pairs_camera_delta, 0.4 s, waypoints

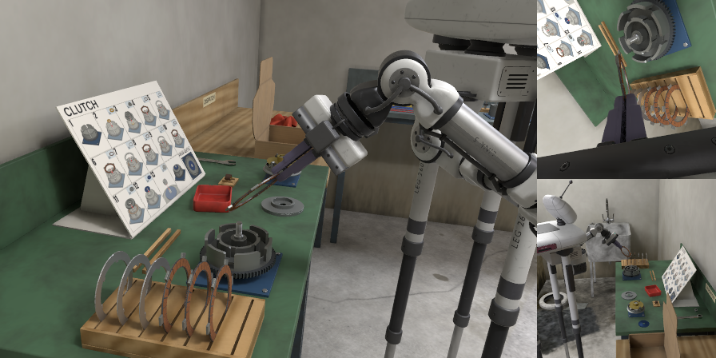R 22 -12 692, -71 56 43, 57 82 -11, 2. Base. Camera 424, 6 -94 -35

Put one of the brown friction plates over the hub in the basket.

position x=-25 y=+61 z=+62 rotation rx=+18.0 ry=+7.6 rz=+22.1 grip=-2 | base forward=+0 left=+0 turn_left=+0.0
